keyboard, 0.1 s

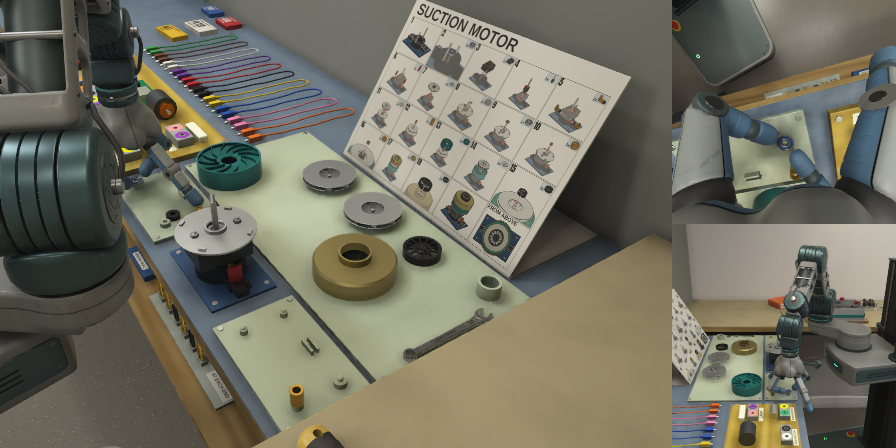R -328 542 859, 0 100 0, 45 0 89, 26, tips 0 -23 127, 124 0 138, 0 23 127, -124 0 138. Base. Camera 1349, 1 58 81, 100 -1 0

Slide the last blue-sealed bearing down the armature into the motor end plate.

> x10
